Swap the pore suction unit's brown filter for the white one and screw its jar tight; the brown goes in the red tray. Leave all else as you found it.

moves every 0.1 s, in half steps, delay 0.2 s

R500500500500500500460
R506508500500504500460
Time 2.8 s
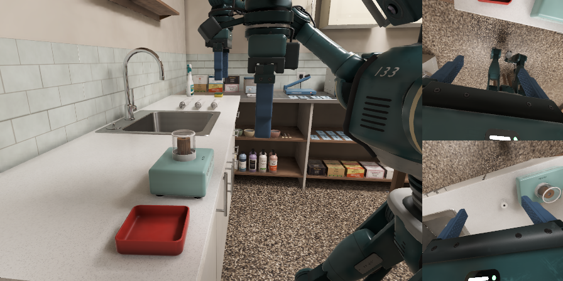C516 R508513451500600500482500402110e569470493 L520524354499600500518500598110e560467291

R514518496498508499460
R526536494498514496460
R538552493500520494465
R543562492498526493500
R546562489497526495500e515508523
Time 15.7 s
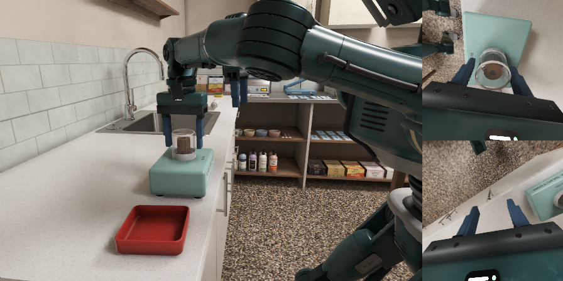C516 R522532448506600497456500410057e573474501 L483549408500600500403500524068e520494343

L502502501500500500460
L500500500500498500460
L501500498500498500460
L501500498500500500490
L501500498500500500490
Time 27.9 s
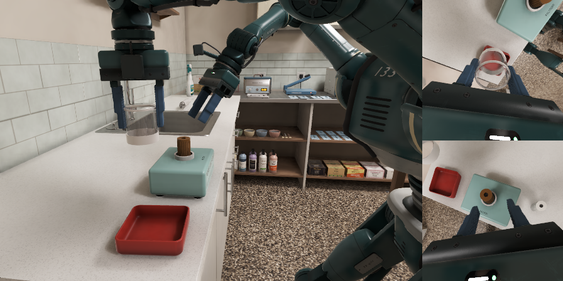C516 R489535414447581477460500592057e566462476 L467527368500600501600500509057e528478325

R494500495499504502500 L462498402499516502500
L469500422500514500500
L480500449500510500500
R500500500 L489500475
hold
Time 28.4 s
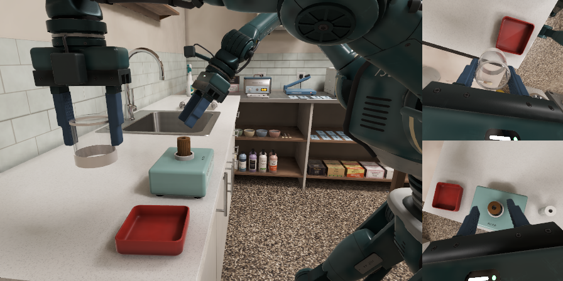C516 R484536408443580481469500595057e564461467 L457527342500600501600500495057e527484318

L500500500497500500500
hold
R500504500 L500498500500500500500
R496518499e487512502 L500498500
R494538498e476526506
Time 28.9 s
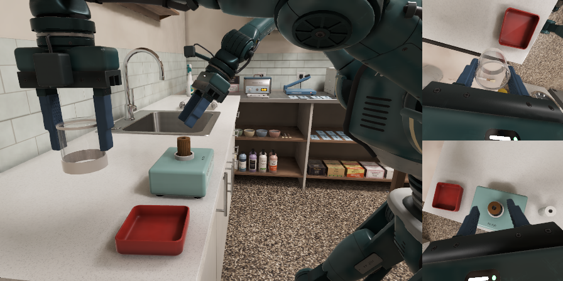C516 R484536408443580481468500595057e564461467 L455527339500600500600500493057e526484319

R490554497e465538507
R488564495e461546509
R488556495e463546510
R493544496e471542510
R497524497e484524507
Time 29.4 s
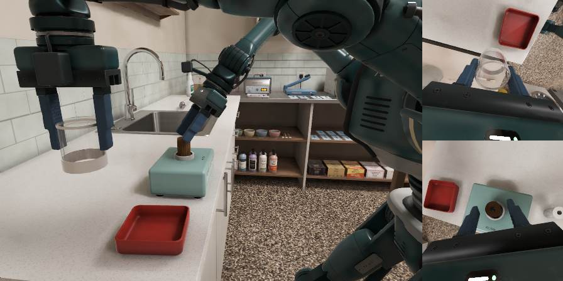C516 R482546407443580481468500595057e557468469 L455527339500600500600500493057e527484319

Re495510503
R500500500
R500500500500500500460
R500500500500500500460
R500500500500500500460
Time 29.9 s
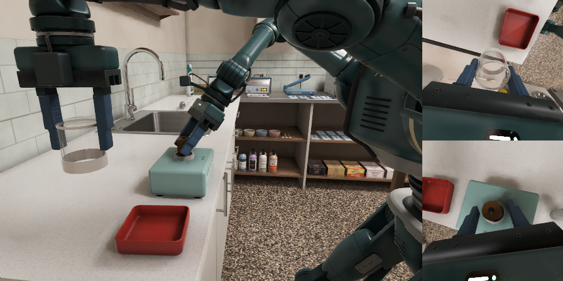C516 R481552407443580481468500595057e553474470 L455527339500600500600500493057e527485319

R500500500500500500460
R500500500500500500464
hold
hold
hold
